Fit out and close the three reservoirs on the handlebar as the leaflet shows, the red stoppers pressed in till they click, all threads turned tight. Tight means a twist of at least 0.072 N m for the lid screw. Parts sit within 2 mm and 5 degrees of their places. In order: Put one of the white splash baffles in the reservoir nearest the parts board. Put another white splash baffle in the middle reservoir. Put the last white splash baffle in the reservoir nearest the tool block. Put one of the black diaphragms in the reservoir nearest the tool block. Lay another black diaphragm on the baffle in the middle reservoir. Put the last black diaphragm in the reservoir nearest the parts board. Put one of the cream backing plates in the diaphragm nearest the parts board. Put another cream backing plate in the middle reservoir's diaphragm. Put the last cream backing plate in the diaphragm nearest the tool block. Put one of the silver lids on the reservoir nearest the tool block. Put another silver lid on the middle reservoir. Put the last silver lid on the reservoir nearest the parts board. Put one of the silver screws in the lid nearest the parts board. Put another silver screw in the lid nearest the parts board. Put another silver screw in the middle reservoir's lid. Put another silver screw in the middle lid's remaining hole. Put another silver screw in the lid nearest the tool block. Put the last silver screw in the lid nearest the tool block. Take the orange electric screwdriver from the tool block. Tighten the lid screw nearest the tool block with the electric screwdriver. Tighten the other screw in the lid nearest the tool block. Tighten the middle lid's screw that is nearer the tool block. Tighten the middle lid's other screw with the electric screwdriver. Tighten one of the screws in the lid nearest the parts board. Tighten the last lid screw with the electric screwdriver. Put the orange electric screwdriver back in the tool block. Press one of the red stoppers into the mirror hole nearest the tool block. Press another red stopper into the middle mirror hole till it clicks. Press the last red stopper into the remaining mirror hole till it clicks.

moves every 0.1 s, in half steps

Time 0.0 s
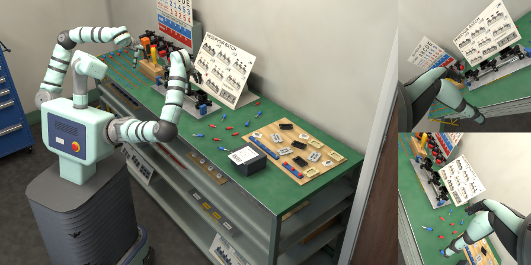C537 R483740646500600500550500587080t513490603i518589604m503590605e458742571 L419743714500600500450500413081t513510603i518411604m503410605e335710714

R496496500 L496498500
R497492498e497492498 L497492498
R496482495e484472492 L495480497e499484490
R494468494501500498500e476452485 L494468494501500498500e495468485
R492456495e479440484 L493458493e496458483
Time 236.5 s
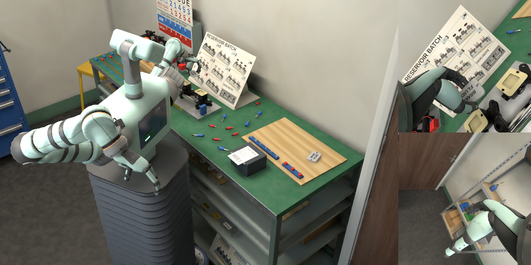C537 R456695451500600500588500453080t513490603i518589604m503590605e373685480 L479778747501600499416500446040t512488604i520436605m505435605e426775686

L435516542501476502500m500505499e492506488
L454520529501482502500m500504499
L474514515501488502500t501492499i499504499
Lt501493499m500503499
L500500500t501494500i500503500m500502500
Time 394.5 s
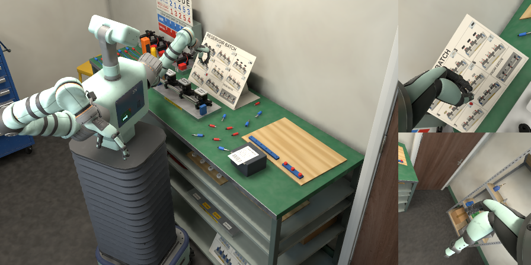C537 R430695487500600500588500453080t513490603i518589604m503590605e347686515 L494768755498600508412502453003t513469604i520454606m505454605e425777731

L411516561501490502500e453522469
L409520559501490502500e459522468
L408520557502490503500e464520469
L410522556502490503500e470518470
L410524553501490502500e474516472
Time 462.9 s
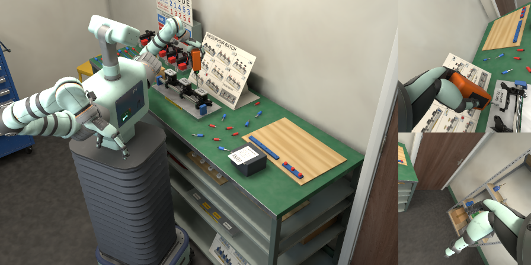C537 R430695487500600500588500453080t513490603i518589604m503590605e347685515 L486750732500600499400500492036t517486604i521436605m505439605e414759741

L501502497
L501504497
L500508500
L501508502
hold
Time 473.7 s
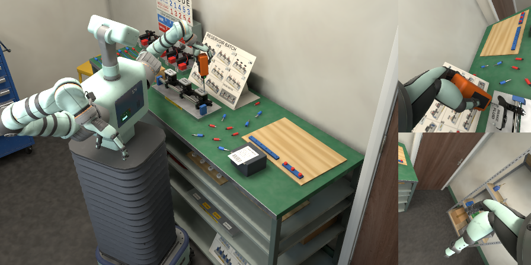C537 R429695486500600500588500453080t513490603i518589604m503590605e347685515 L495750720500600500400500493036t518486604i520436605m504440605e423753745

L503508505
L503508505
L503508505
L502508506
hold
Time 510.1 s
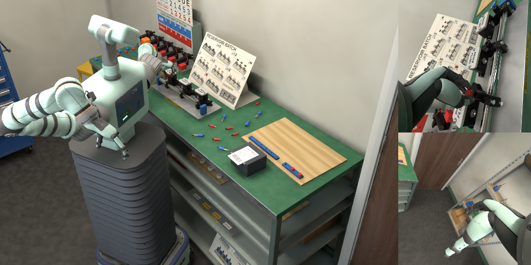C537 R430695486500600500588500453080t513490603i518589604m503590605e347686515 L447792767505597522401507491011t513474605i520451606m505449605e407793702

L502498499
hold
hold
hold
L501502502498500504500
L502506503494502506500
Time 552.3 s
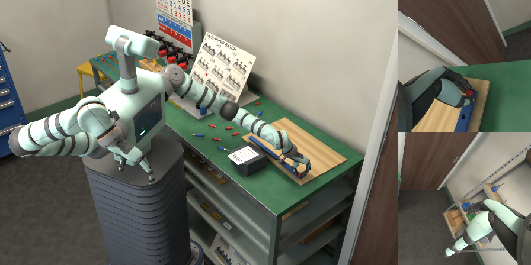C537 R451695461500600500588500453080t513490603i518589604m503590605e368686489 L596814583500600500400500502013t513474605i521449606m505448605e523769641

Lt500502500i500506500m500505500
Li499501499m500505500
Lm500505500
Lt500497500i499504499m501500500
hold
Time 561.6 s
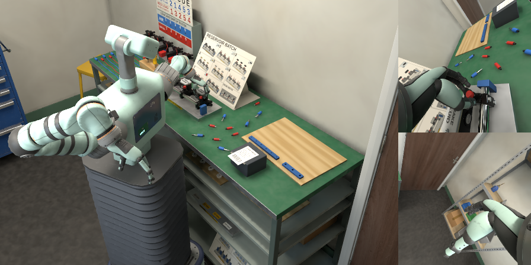C537 R450695461500600500588500453080t513490603i518589604m503590605e368686489 L491794712502600495402503519025t513480605i521442605m505443605e421788681

hold
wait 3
L502488499506500501500
L503478498509500503500e501494512
L511482498507500503500
L516492499
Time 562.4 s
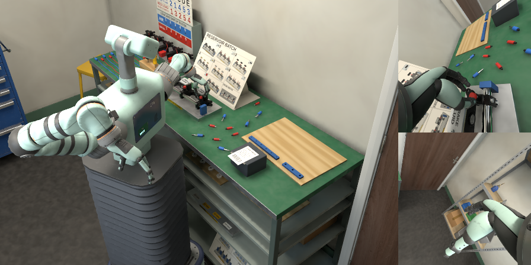C537 R450695461500600500588500453080t513490603i518589604m503590605e368686489 L492791712500600499402500519024t513480605i521442605m505443605e422787683

L521498498
L519500497
L511500498
L504502499
L502506499
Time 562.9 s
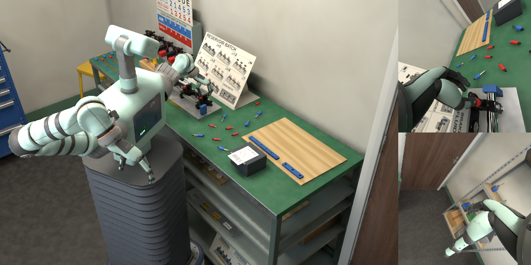C537 R450695461500600500588500453080t513490603i518589604m503590605e368686489 L495791711500600499402500519024t513480605i521442605m505443605e424788684

L500510500
L501516502t500499500
L501522502
L502526503500500500500
L505530504e514522471
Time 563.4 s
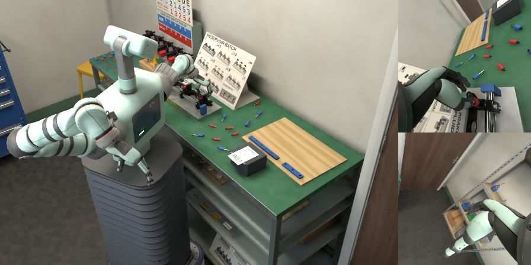C537 R449695460501600501588500453080t513490603i518589604m503590605e368686489 L494792711500600500402500519023t511478604i521442605m505443605e424788683

hold
L506528506t502502501
L506520506t503502502
L506508506
L505498504t503502502
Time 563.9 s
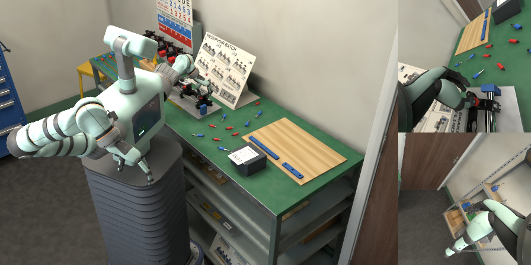C537 R450695461501600500588500453080t513490603i518589604m503590605e368686489 L495792711498600500402498519023t512478604i521442605m505443605e425788684

L501490502
L491490501t501502501
L484492501t499500500
L481496503
L481498503e490502490
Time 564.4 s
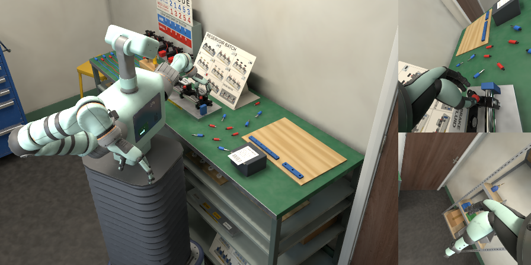C537 R450695461500600500588500453080t513490603i518589604m503590605e368686489 L492791712500600500402500519025t514480605i521442605m505443605e422786683

L489506502t499499499
L498512501
L501514502
L503514501
L502508499
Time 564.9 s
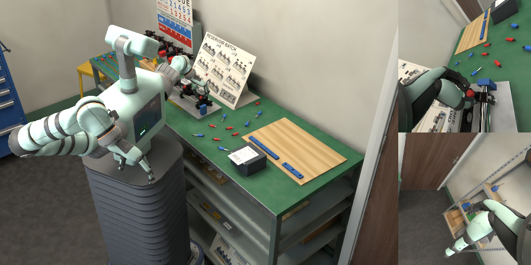C537 R450695461500600500588500453080t513490603i518589604m503590605e368686489 L491794712500600499402500519024t513479604i521442605m505443605e422789680

hold
hold
Lt500498500i499502500m500502500
Lt500496500i499505500m500504500
Lt500496500
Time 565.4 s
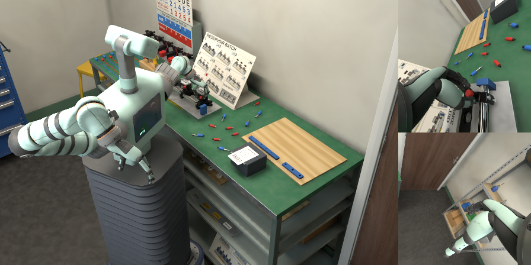C537 R450695461500600500588500453080t513490603i518589604m503590605e368686489 L491794712500600499402500519019t513476604i520445605m505445605e422789680

Lt500496500i500505500m500504500
Lt500496500i500505500m500504500
Li500505500m500504500
Lt500501500i500505500m500504500
Lt500499500i500501500m501500500
Lt500497499m500500499
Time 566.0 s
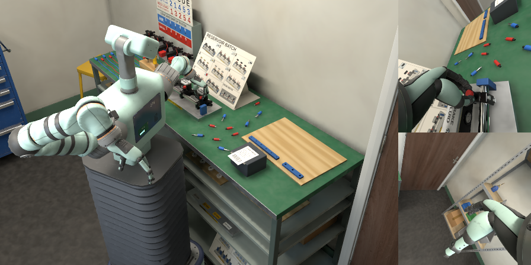C537 R450695461500600500588500453080t513490603i518589604m503590605e368686489 L491794712500600499402500519012t513475605i520451606m506450605e422789680

L501496502
L501494502t500495499i500501499m500501500
L500492500t500496499i500502499
L502492499
L503494501m500502499
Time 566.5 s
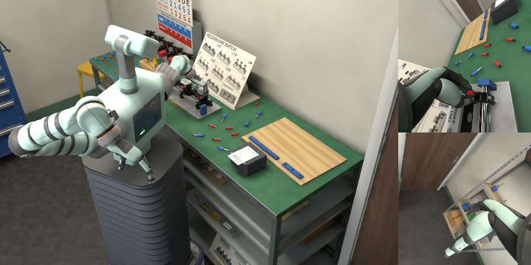C537 R450695461500600500588500453080t513490603i518589604m503590605e368686489 L491793712500600500402500519010t513473604i520451605m506450605e422788681

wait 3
Lt500499500
Lt500501500i500499500
Lm500499500
Lt500502500i500498500m500498500
L500498500t500503500i500497500m500497500
Lt500503500i500497500m500496500
Lt500504500i500494500m500494500
hold
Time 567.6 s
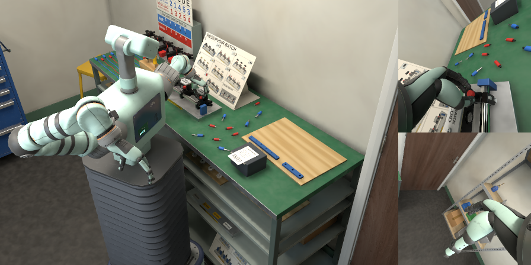C537 R450695461500600500588500453080t513490603i518589604m503590605e368686489 L491793712500600499402500519018t513477604i520447605m506446605e421788681

Li500496500
hold
hold
hold
hold
Lt500501500
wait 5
L502478499t500506500i500493500m500493500
L502456499t500508500i500492500m500491500e490474531
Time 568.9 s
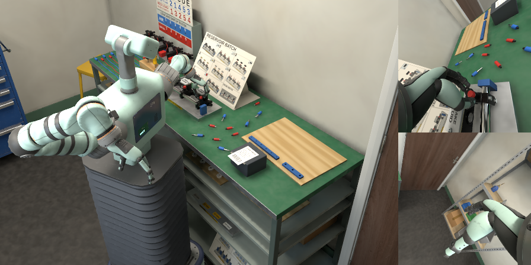C537 R450695461500600500588500453080t513490603i518589604m503590605e368686489 L491791712500600499402500519026t513480604i520441605m506441605e421787682

L500436500e484458547
L498420501e477442559
L497414499e475434560
L498418497e480434552
L498436497e487446538
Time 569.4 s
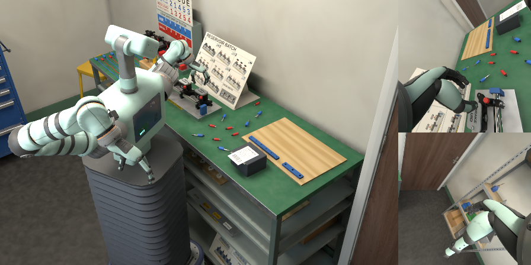C537 R450695461500600500588500453080t513490603i518589604m503590605e368686489 L490771712500600500402500519040t512487604i520435605m506434605e415771697

L499456498
L502478499
L502492499
hold
hold
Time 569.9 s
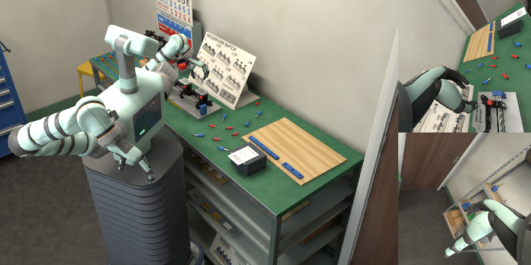C537 R450695461500600500588500453080t513490603i518589604m503590605e368686489 L490765711500600500402500519040t512487604i520435605m506434605e414766700

hold
hold
hold
hold
hold
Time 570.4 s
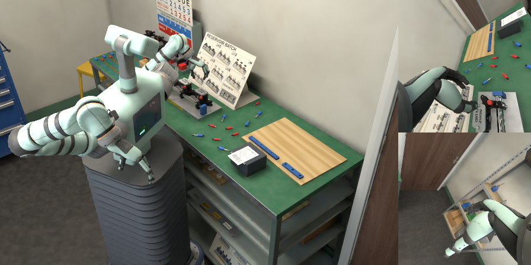C537 R450695461500600500588500453080t513490603i518589604m503590605e368686489 L490765711500600499402500519040t512487604i520435605m506434605e414766700

done
